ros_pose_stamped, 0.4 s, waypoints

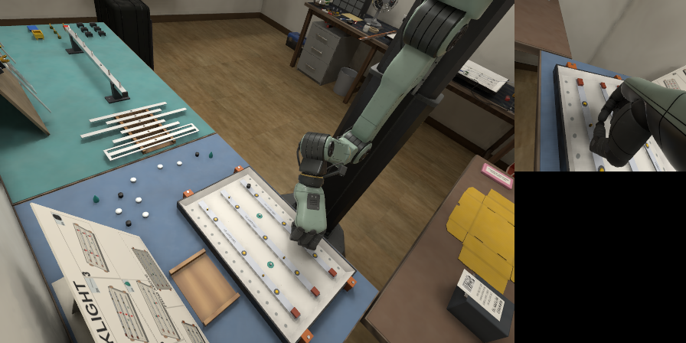R 500 64 841, 4 3 -100, 73 69 5, 1, tips 22 40 129, 24 68 131, 8 52 84, -13 49 75. Base. Camera 975 104 1469, -63 -32 -70, -63 74 23
pose: {position: {x: 0.5003, y: 0.0639, z: 0.8409}, orientation: {x: 0.395, y: 0.918, z: 0.021, w: 0.011}}
gripper: {position: 0.0009}
thumb: {thumb_x: 0.0222, thumb_y: 0.0402, thumb_z: 0.1286}
index: {index_x: 0.0244, index_y: 0.0682, index_z: 0.1311}
middle: {middle_x: 0.0079, middle_y: 0.0524, middle_z: 0.0837}
ring: {ring_x: -0.0134, ring_y: 0.0494, ring_z: 0.0746}
base: {forward: 0.0000, left: 0.0000, turn_left: 0.000}

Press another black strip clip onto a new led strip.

pose: {position: {x: 0.4981, y: 0.0738, z: 0.8210}, orientation: {x: 0.396, y: 0.918, z: 0.020, w: 0.012}}
gripper: {position: 0.0000}
thumb: {thumb_x: 0.0229, thumb_y: 0.0436, thumb_z: 0.1276}
index: {index_x: 0.0249, index_y: 0.0652, index_z: 0.1291}
middle: {middle_x: 0.0079, middle_y: 0.0524, middle_z: 0.0822}
ring: {ring_x: -0.0134, ring_y: 0.0494, ring_z: 0.0722}
base: {forward: -0.0002, left: 0.0000, turn_left: 0.000}
